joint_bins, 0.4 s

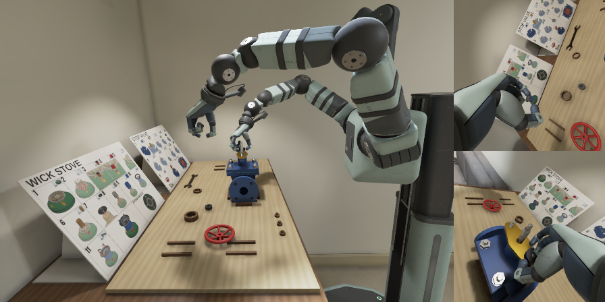R joints 132 21 50 93 17 -29 -34, 518 13 187, -24 25 -94, 71 70 0, 20, tips 12 17 91, 14 61 91, 5 37 62, -8 34 55. L joints 158 35 29 86 45 -33 -49, 557 292 299, -1 0 -100, -98 20 1, 11, tips 14 -22 91, 14 -57 92, 5 -36 62, -8 -34 55. Torso joints 673. Base. Camera 283 877 417, 32 -92 -24, -95 -32 -6

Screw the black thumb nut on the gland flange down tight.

128 138 119 122 125 117 116 60 128 128 128 128 128 128 128 128 128 128 128 128 127 127 128 127 128 128 129 36 128 128 128 128 128 128 128 128 128 128 128 128 128 128 128 128
